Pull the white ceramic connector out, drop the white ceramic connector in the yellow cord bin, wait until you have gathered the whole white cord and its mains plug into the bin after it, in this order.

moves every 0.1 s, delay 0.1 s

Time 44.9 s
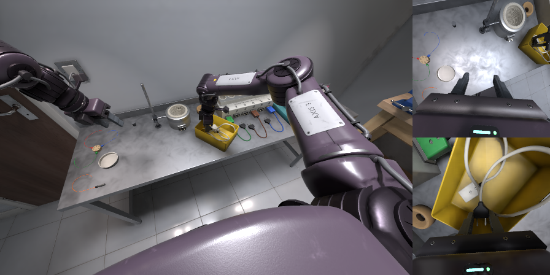C552 R503648386496599509507510401034e553546330 L415597345519594529598483492056e386525251

R499510500
R500503499500499500500
R501501499
hold
hold
hold
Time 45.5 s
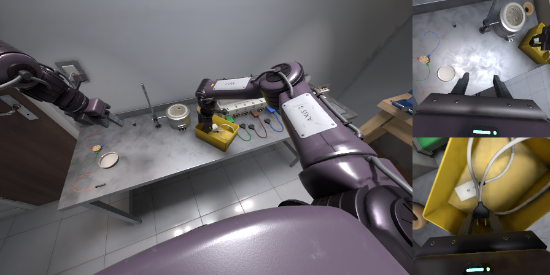C551 R503651387497600509510510401034e551547331 L414597345519594529598483492056e386525252

R501505499
R501508499500500501514
R501507498500500501512e498509500
Re500509500
hold
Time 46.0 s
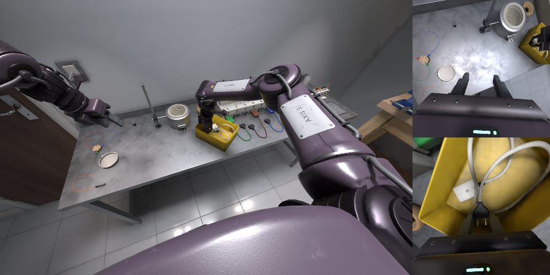C551 R503653387496600509510510401047e551550331 L414597345519594529598483492056e386525252

hold
hold
R501498499
hold
hold
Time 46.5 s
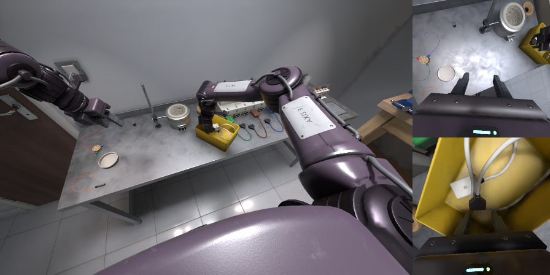C551 R503653387496599509510510401046e552550331 L415596345519594529598483492056e386525251

hold
hold
R501489498
R501478498
R501464499
R501454499500500499500
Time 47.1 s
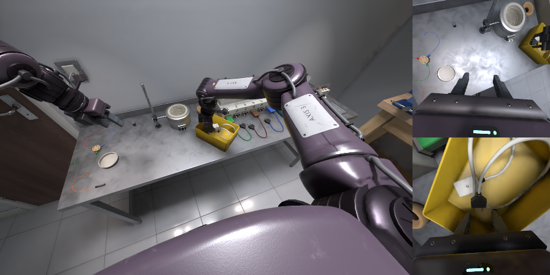C552 R503647387496599509510510401046e554545330 L415597345519594529598483492056e386525251

R502447499
R506447499500500499524
R519453501501502500500
R533460505503503500500
R544469507504504500500
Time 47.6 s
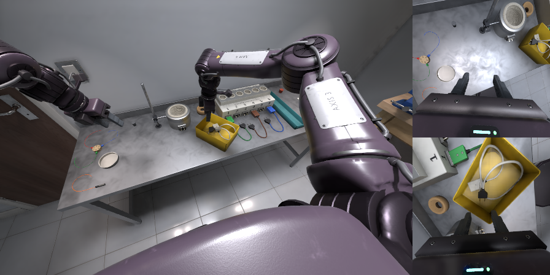C551 R509620388497599511508512401046e564530327 L415597345519594529598483492056e386525251

R549475508504504500500
R549479508503504500500
R545481508503504500500
R535485506503503500500
R523489503502502500500
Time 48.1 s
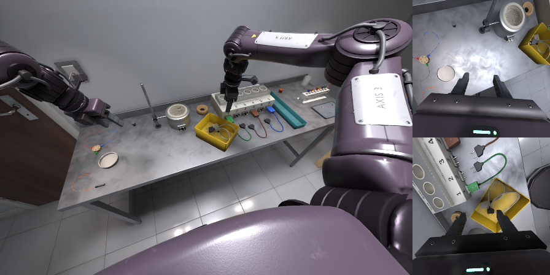C551 R533608393497598518501519402070e581526321 L414596345518594529598483492056e386525251

R512494501
hold
hold
hold
hold
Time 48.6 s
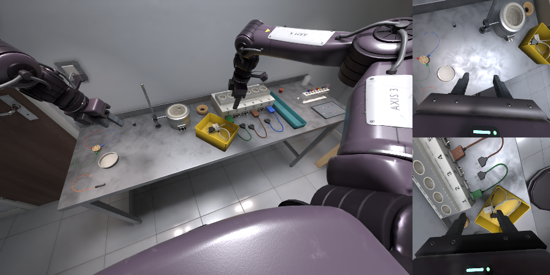C552 R537606393498598520500520402070e583526320 L414597345518594529598483492056e386525251

hold
hold
hold
hold
hold
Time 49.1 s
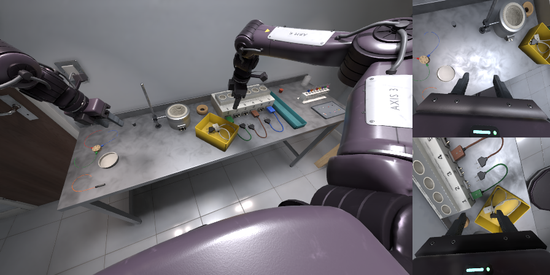C551 R537606393498598520500520402070e583526320 L414596345518594529598483492056e386525251

hold
hold
